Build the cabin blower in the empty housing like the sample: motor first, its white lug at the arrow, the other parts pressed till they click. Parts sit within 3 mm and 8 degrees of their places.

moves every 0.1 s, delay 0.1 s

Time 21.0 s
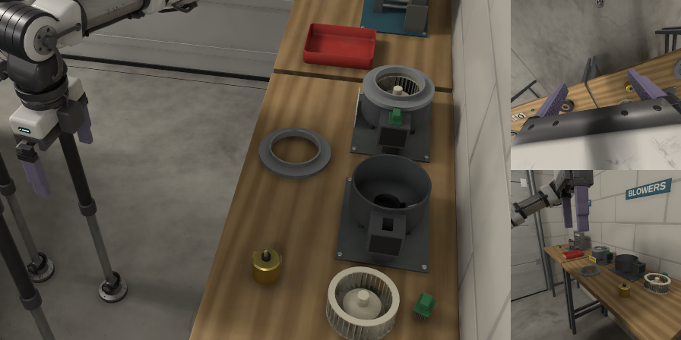C544 R428669428500600500534500594110e470631505

hold
B503498501
B512493505
B524486509
B536479514
B546473517
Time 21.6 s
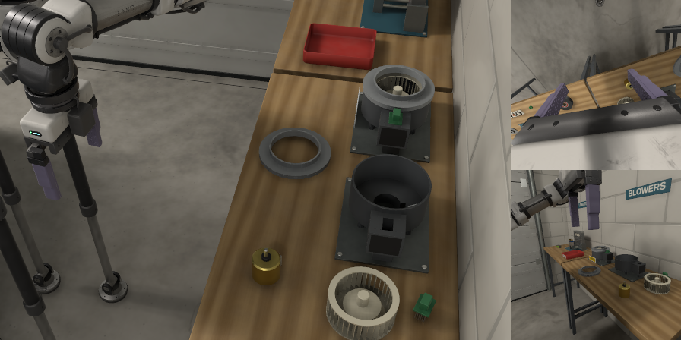C544 R435668424500600500532500595110e473631503

B553469520
B556468522
B556468522
B553470521
B548472518
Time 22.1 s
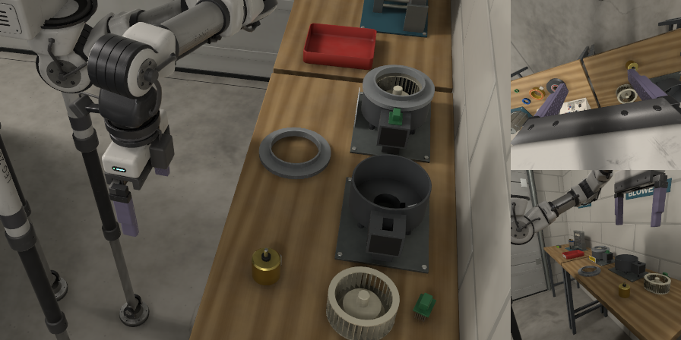C544 R464669408500600500525500597110e496631490

B539477515
B528483511
B516491507
hold
hold
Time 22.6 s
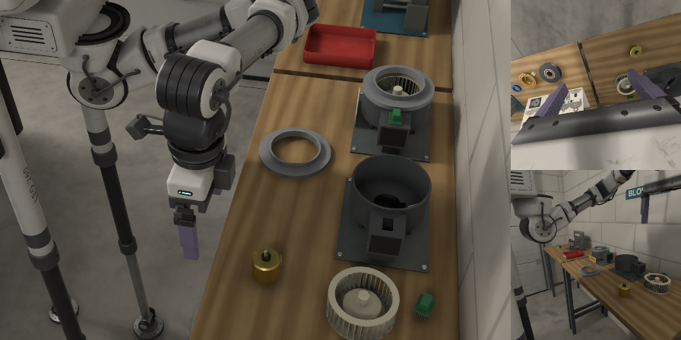C544 R482669399499600500521500598110e512631482

hold
hold
hold
hold
hold
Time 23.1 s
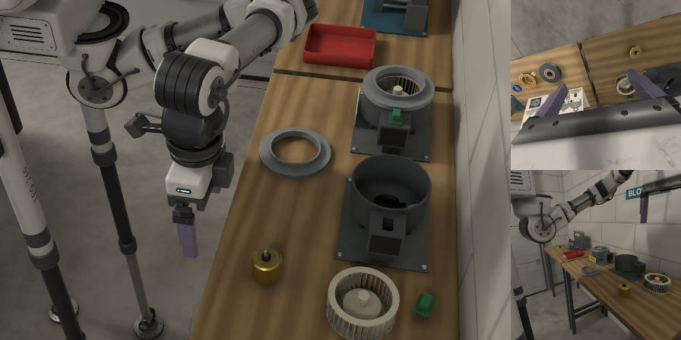C544 R482669400500600500521500598110e512631482

R502505503500494500468
R504511507500487500500
R507518513500478500500
R508522516500471500500
R509526519500467500500e506513522
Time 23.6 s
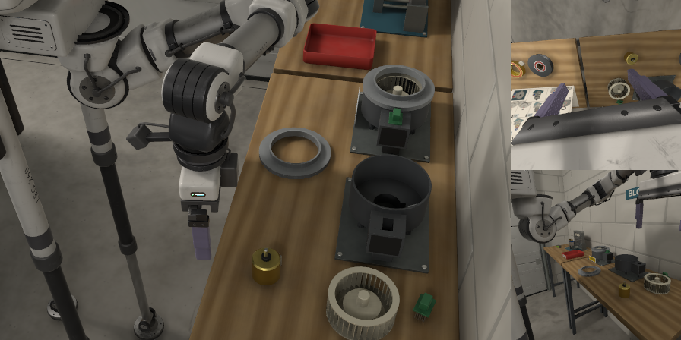C544 R483674403500600500499500600103e513631486

R510528520500465500500e507517522
R510528519500465500500
R510527519500465500500
R509527520500465500500e503515523
R510528520500465500500e504519523
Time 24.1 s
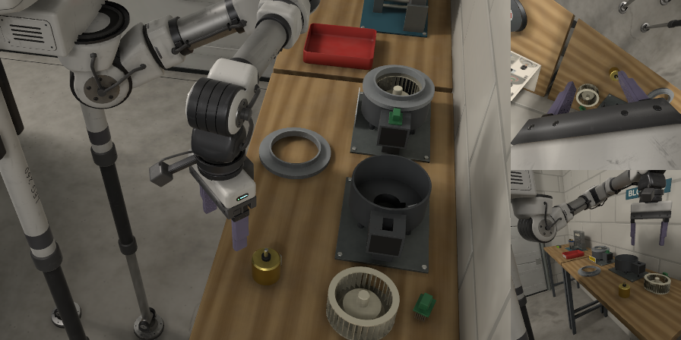C544 R488688413500600500441500581078e514635498

R510529519500465500500e501512523
R510528519500465500500
R509527520500465500500
R510527520500465500500
R511528519500465500500
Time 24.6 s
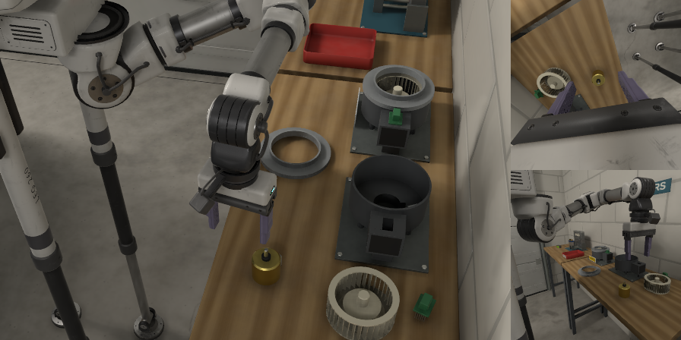C544 R493702423500600500405500531078e514640510

R510528519500465499500
R510528520500465499500
R510527520500465500500
R510528519500465500500
R510528519500466500500
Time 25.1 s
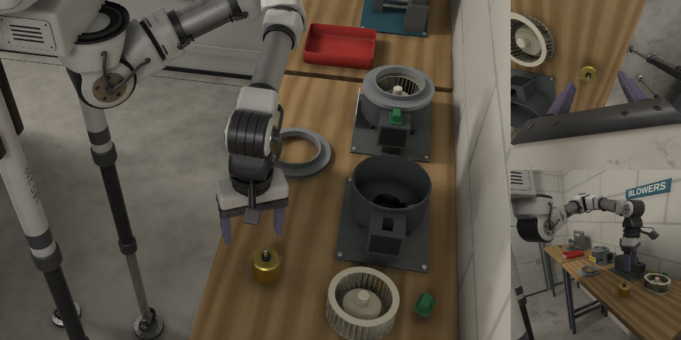C544 R498717433500600500405500469078e511641520

R509527518500467500500
R508526517499469500500
R507523515500480499500
R506519512500492499500
R504512507
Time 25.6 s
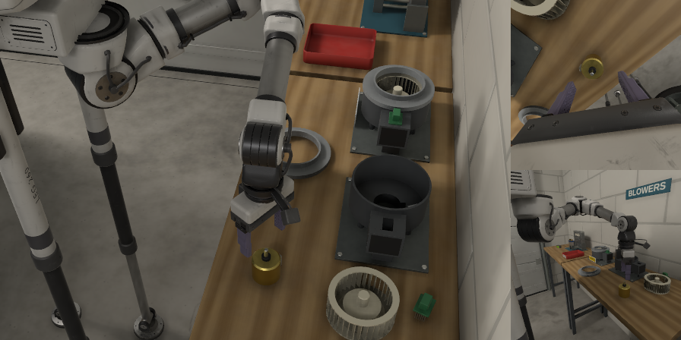C544 R502730442500600500430500429078e509643527

R502506503500500500500
R500502501
hold
hold
hold
R500508500
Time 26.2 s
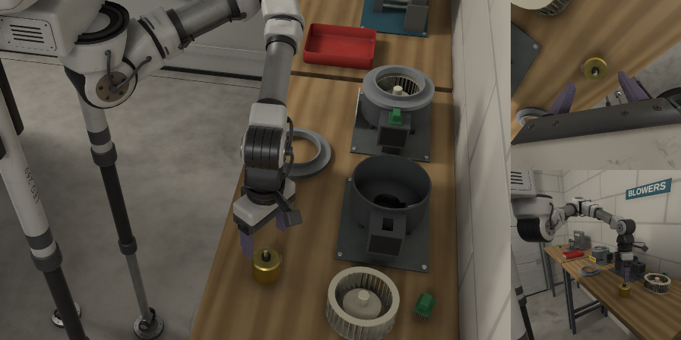C544 R503732443500600500430500428078e509645528

R501517500
R501527500
R501532500
R500529500
R500521500500500500464
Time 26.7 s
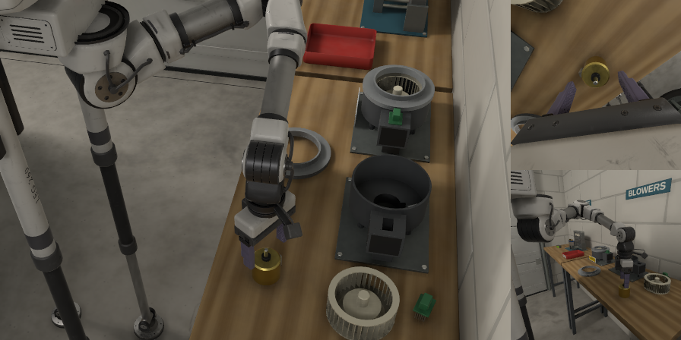C544 R503742443500600500430500428078e511650527

R500513500
R500508500
R500503500
hold
hold
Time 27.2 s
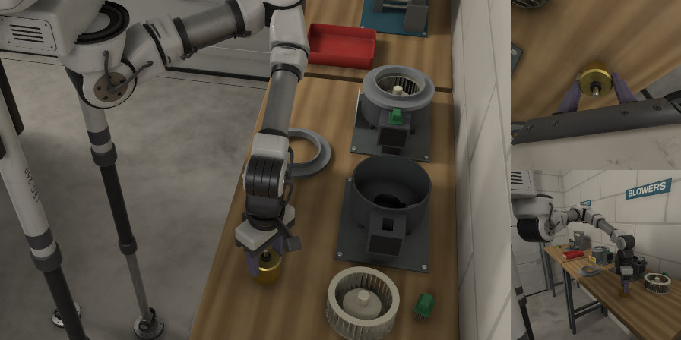C544 R503749443500600500430500428056e513654525

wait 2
R503491502500502500500
R508481505500504500500e493490512
R519470511500509500500e488484518
R529463518500513500500e483482524
R538463523500515500500e481482526
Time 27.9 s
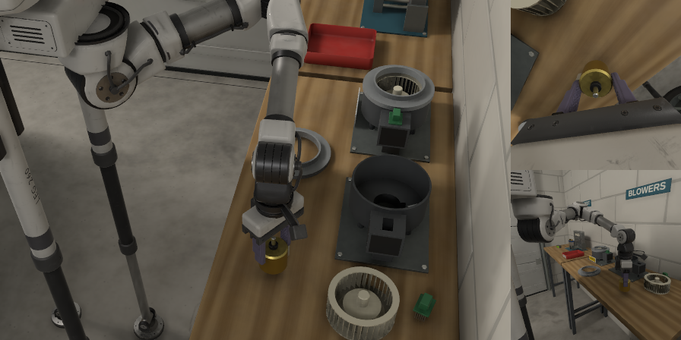C544 R509741446500600500424500435055e510651529

R541467525500516500500
R543471525500517500500
R544472526500517500500
R544473526500517500500
R544474527500517499500
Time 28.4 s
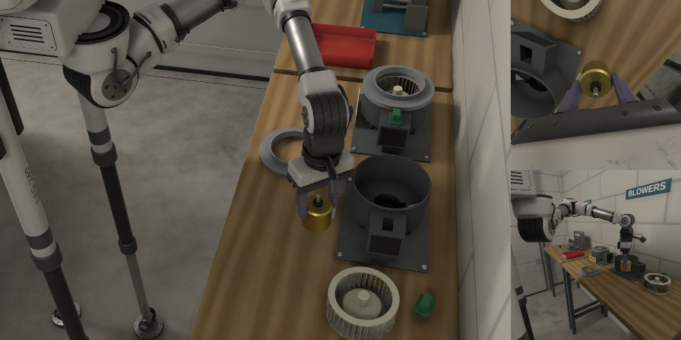C544 R530725459499600500409499459055e502645541

R544476527500516499500
R545478527500516500500
R547483528501517500500
R547489528501517500500
R544503526500517499500
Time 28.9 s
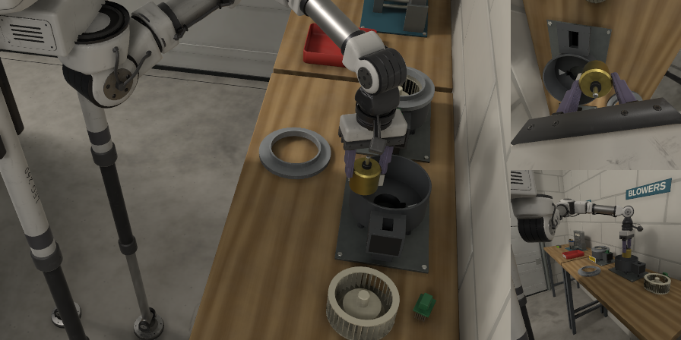C544 R554716473499600500401499488055e500645544

R539519523500517499500
R526536515500516500500
R512544507500514500500
R502539501500509500500
R500527500500504499500
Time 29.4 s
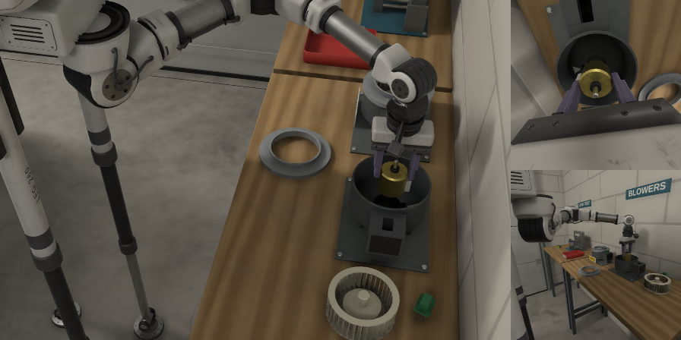C544 R568730481499600499401499515055e503656542

R499514500
R499505500
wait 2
R500498499
hold
R500499500
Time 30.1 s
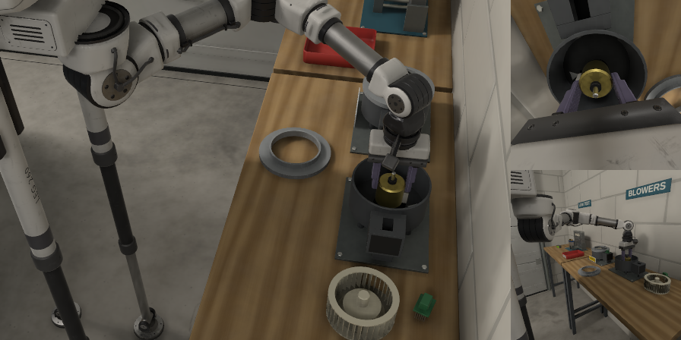C544 R568736481500600500401500516055e504660542

R499505501
R499512503
R499517502
R500517501
R499514500
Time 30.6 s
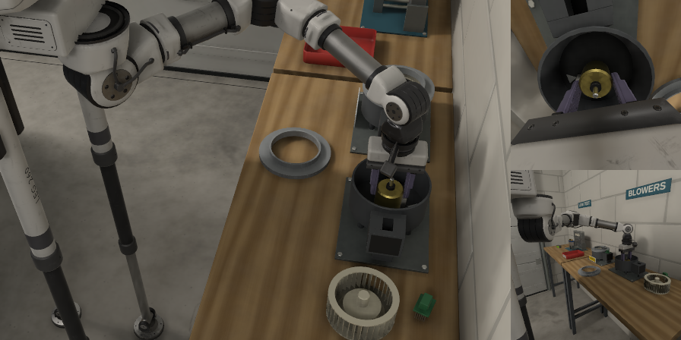C544 R568742481500600500401500516056e504662542

R499512499
R500508499
R500506499
hold
hold
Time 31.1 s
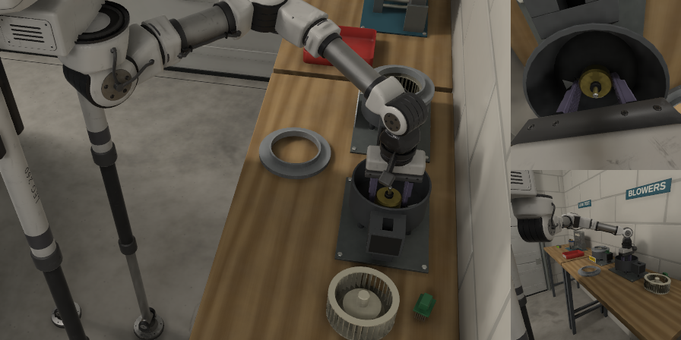C544 R568748481500600500401500516055e505666542

R500498500
hold
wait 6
R500500500500500500513
hold
hold
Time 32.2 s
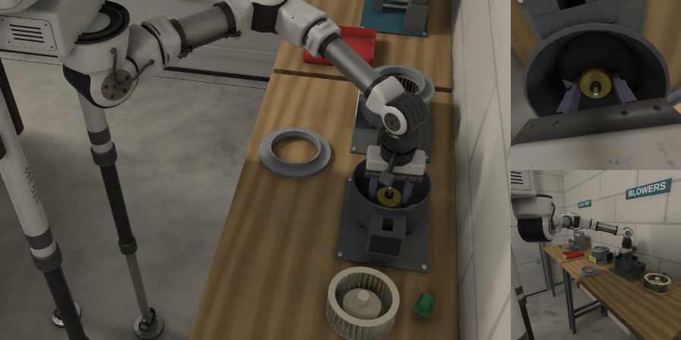C544 R568748481500600500401500516056e505666542

hold
R499498500
R499490500
R499479500
R499465498
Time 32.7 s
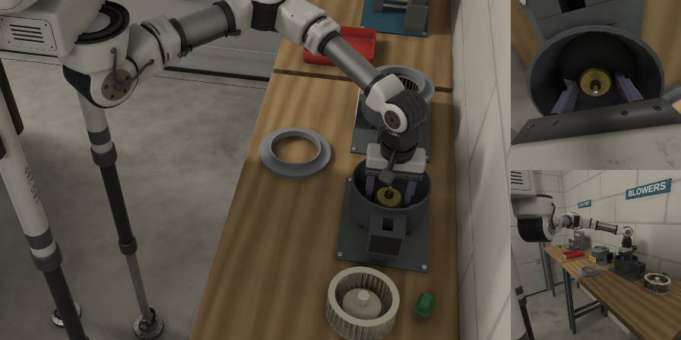C544 R568745481500600500401500516068e505665542

R498454493500500500476
R494453482
R489461469
R486474457
R484486451
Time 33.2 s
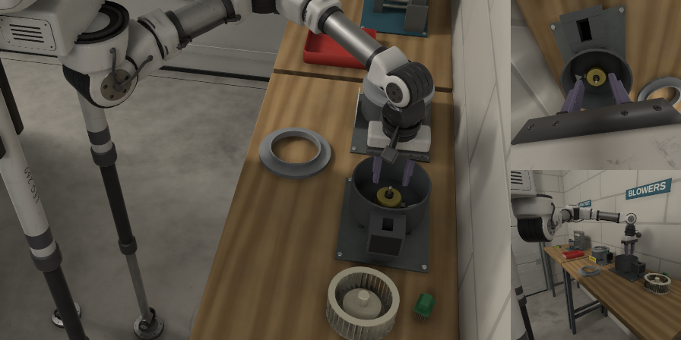C544 R565724472500600500401500516044e505654540

R483497448
R483502447
R483507447
R483510448
R483512449
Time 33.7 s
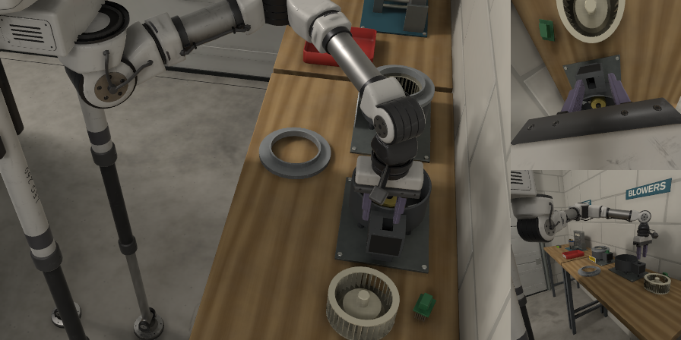C544 R556724446500600500401500516044e512652526

R484513450
R484514451
R485516456
R490516469
R494514482
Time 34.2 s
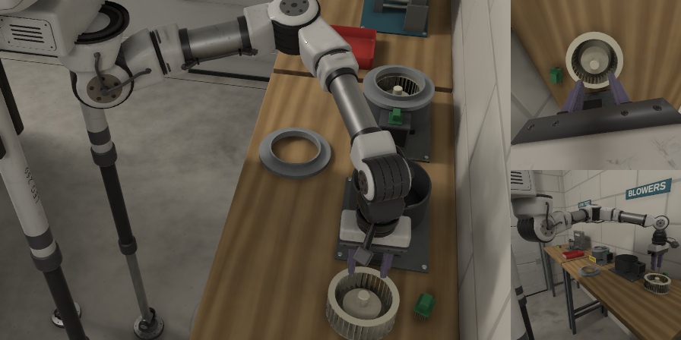C544 R547731422500600500401500516044e519656507

R498509492
R500505498
hold
hold
R500501501
R501507502
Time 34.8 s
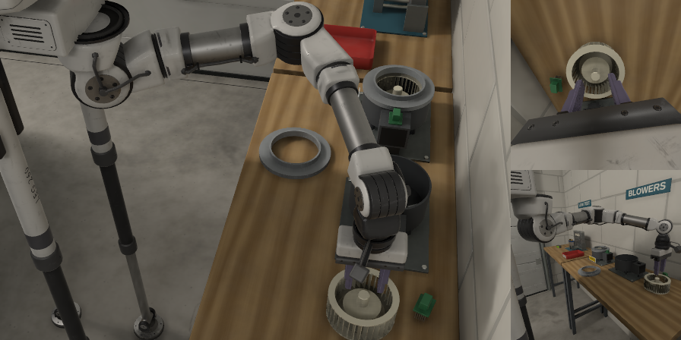C544 R547735419500600500401500516044e520658503

R502515504
R502524504
R502529503
R501528502
R500521500500500500460
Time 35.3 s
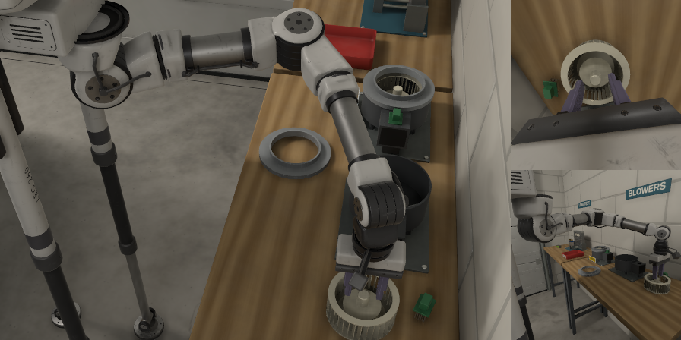C544 R547744420500600500401500516044e520663503

R500513500500500500460
R500507500500500500460
hold
R500501500500500500463
hold
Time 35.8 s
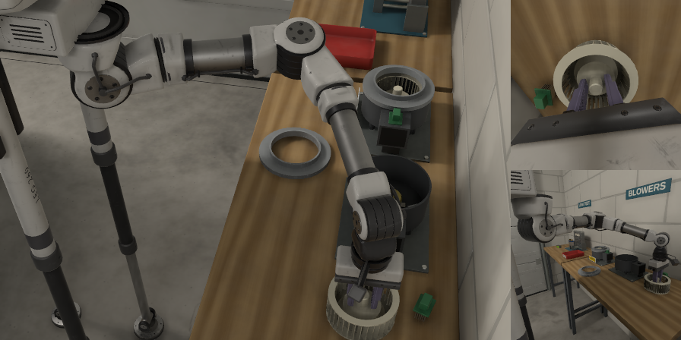C544 R547750420500600500401500516024e520666503

hold
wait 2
R500490500
R500478500
R501460503
R502449508
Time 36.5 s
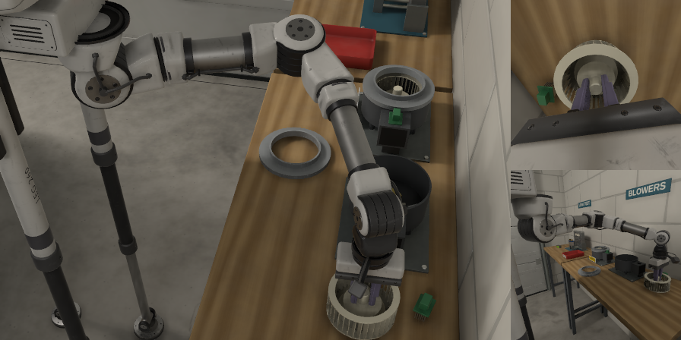C544 R548746420500600500401500516021e520664503

R505446517
R508451527
R512461538
R515469545
R517478550
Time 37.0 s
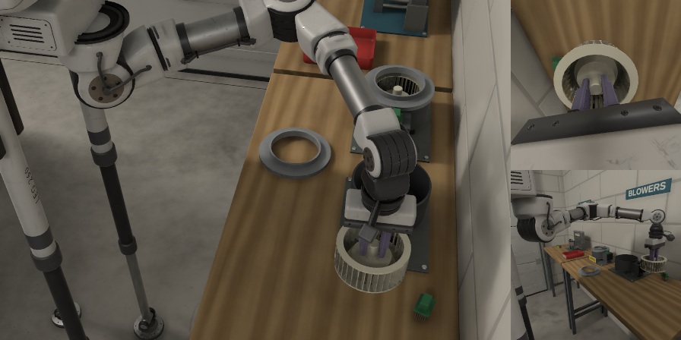C544 R551722431500600500401500516021e516651514

R517483552
R517486554
R517485554
R517487554
R518491554
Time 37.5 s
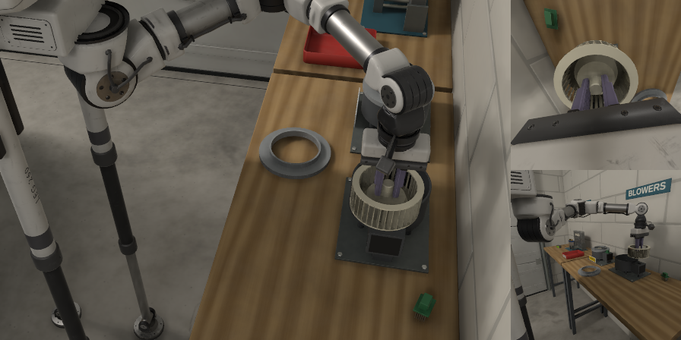C544 R560712458500600500401500516021e508647531

R517503551
R515518545
R509536529
R504546513
R501542503
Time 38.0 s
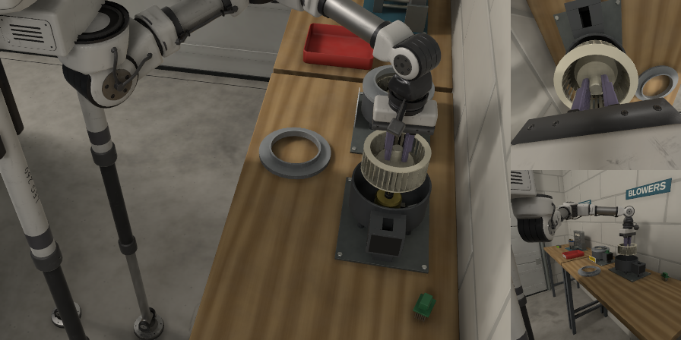C544 R568718481500600500401500516021e502651542

R500530500
R500516499
R500507499
hold
hold
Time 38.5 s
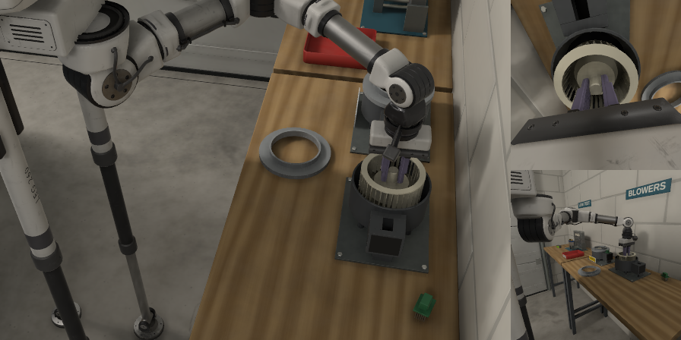C544 R568731481500600500401500516021e503658543

hold
R500505500
R500512500
R500516500
R500517500
R500519501
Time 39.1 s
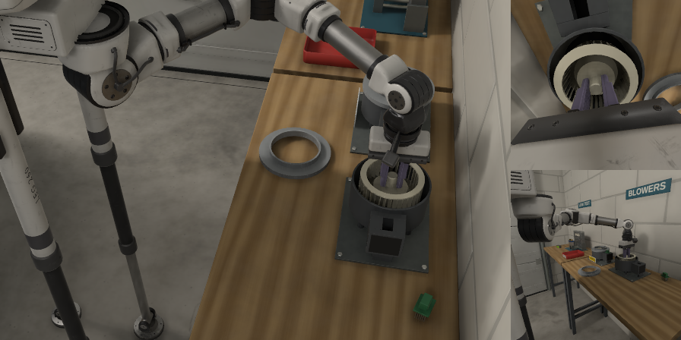C544 R568736481500600500401500516021e504660543

R500520501
R500518500
R500522500
R500523501
hold
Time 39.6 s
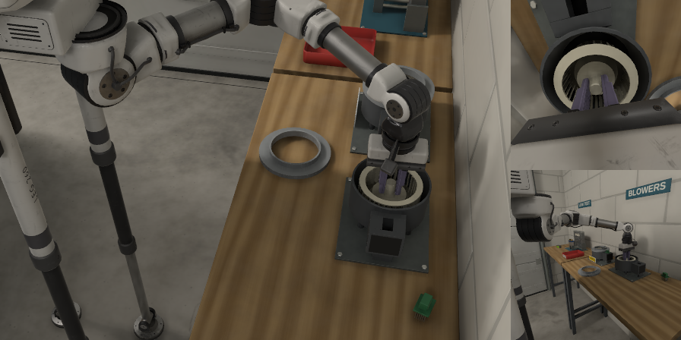C544 R568740481500600500401500516021e505662542

R500523501
hold
R500522501
R500516501
R500509501
R500501500
R500495500
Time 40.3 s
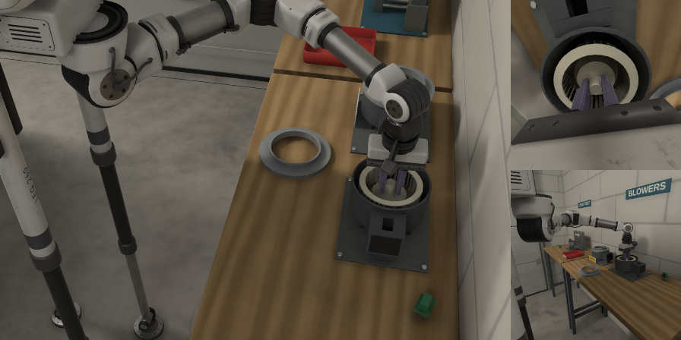C544 R568740481500600500401500516021e504662542

R500493500
hold
hold
hold
R500490500
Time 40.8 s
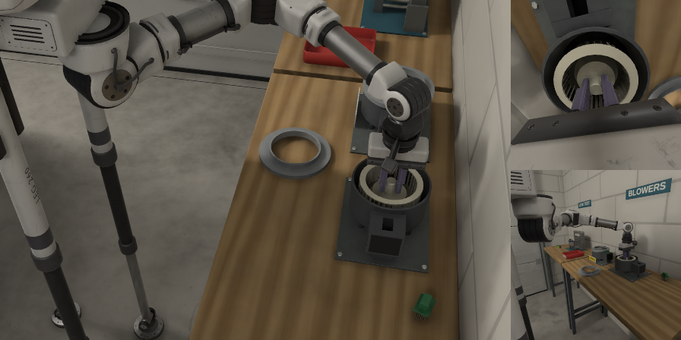C544 R568739481500600500401500516021e504661543

R500484500
R500482500
R499486500
R500488500
R500491500
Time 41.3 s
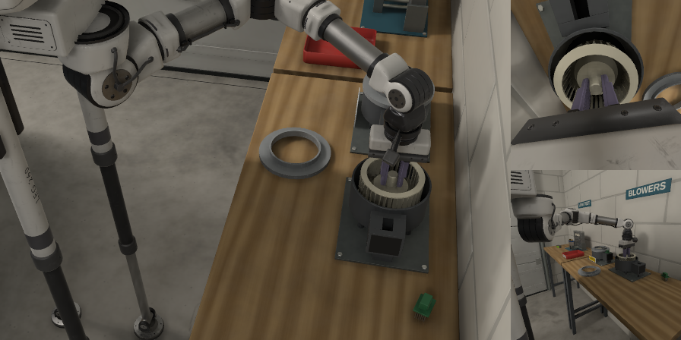C544 R568733481500600500401500516021e504659543

hold
hold
hold
R500503500
R500508501
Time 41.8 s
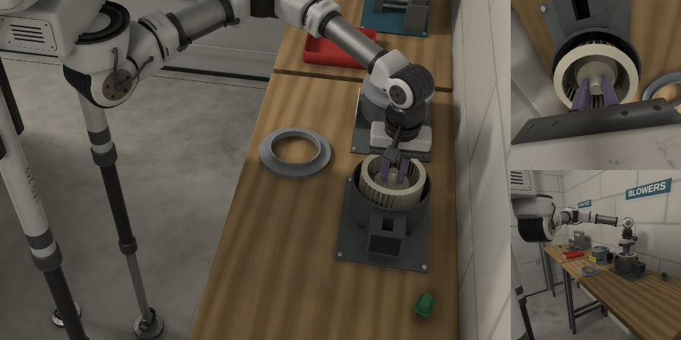C544 R568732481500600500401500516021e503658543

R500513501
R500515501
R499517500
R499518500
R500517500
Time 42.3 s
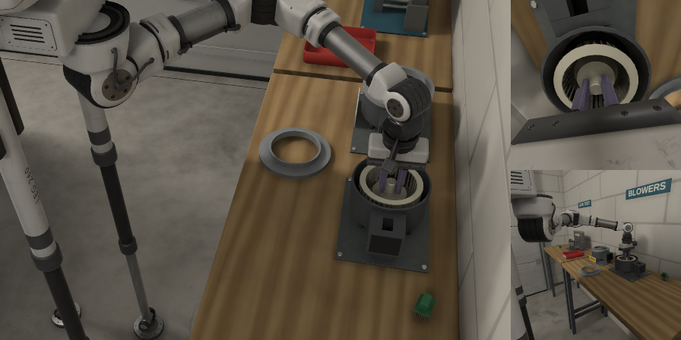C544 R568740481500600500401500516021e504662542

R500521501
R500522501
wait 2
R500525502
R500527502
R500528502
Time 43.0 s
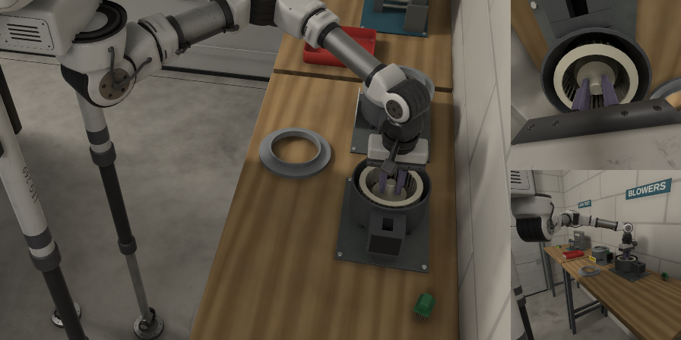C544 R568740481500600500401500516021e505662542

hold
hold
R500519501
R500511501
R500502501
R500494501
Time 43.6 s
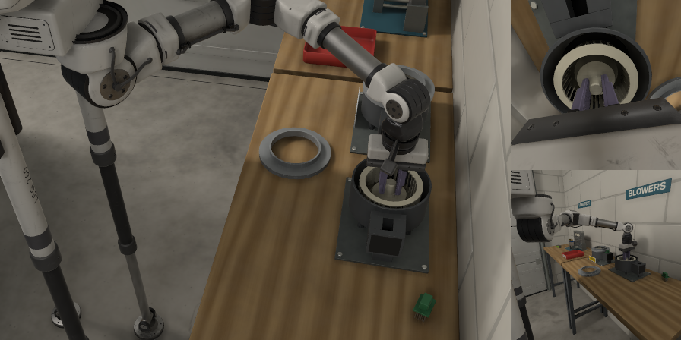C544 R568740481500600500401500516021e504662542

R500493501
R500493501
hold
hold
R500490500
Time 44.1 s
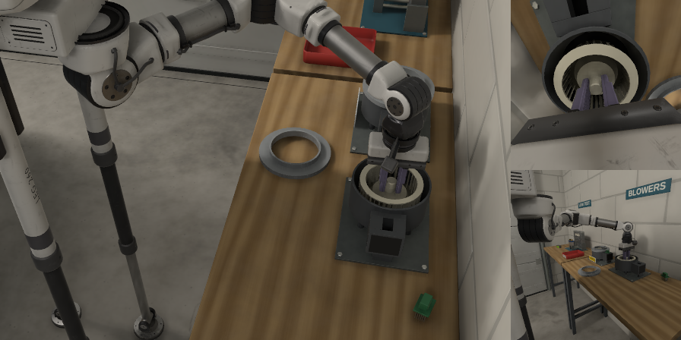C544 R568739481500600499401500516021e504661543

R500483500
R500480500
R499483501
R499488500
R500493500
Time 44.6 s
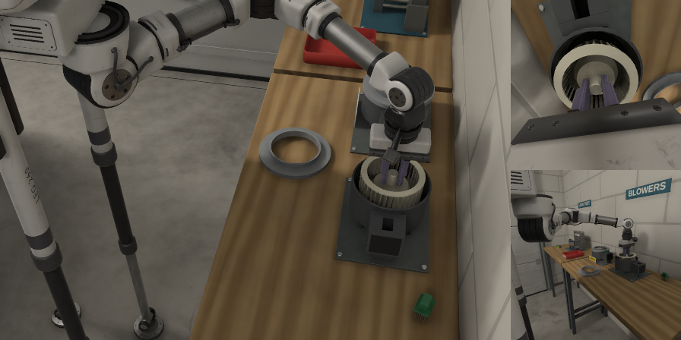C544 R568733482500600500401500516021e503658543

hold
hold
hold
R499503499
R499510499
R500514499
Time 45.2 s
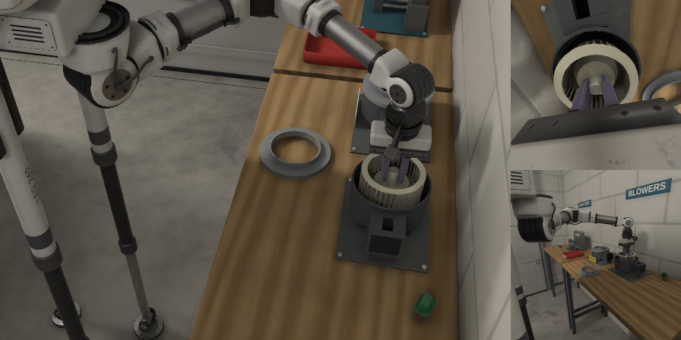C544 R568732482500600500401500516021e503658543

R500515500
R500517500
R499519500
R500517500
R500521501
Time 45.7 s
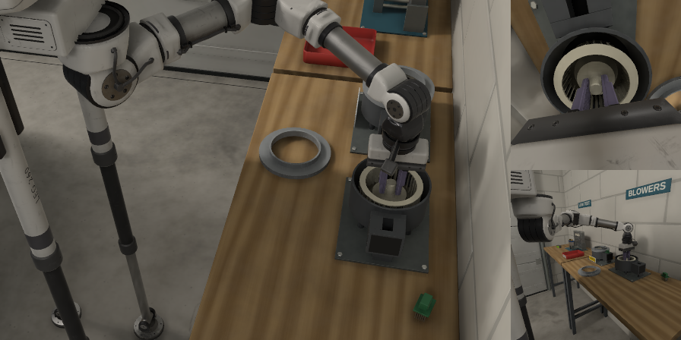C544 R568740481500600500401500516021e504662542

R500522501
hold
hold
R500525501
R500527501
R500528501
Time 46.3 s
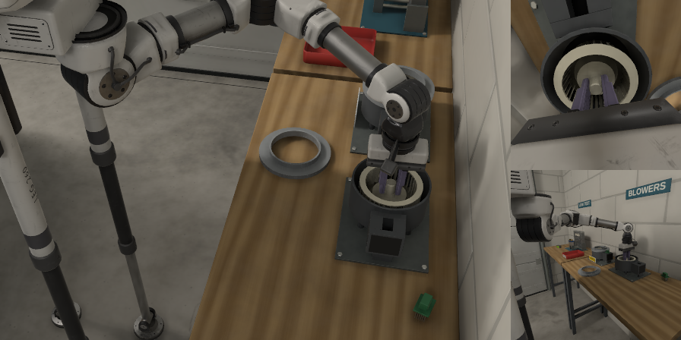C544 R568740481500600500401500516021e505662542

hold
hold
R500519501
R500511501
R500502501
R500494501
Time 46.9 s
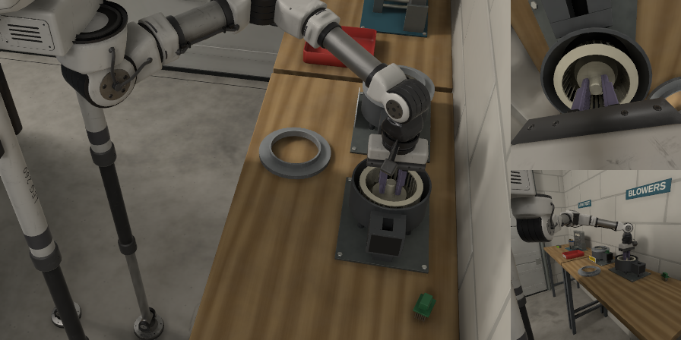C544 R568740481500600500401500516021e504662542

R500492500
hold
hold
hold
R500491500
